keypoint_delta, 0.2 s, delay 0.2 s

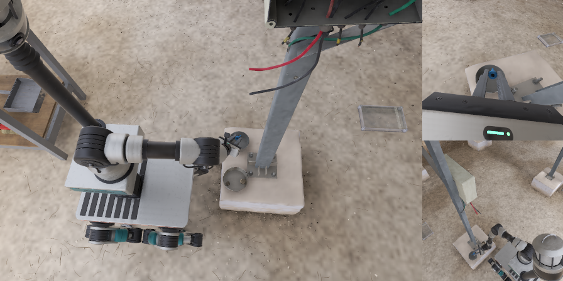R 73 1366 625, 39 67 63, 85 0 -53, 24. Camera 1498, -5 91 41, 100 5 0

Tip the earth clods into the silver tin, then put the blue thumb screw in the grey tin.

R505533509509500496493500505
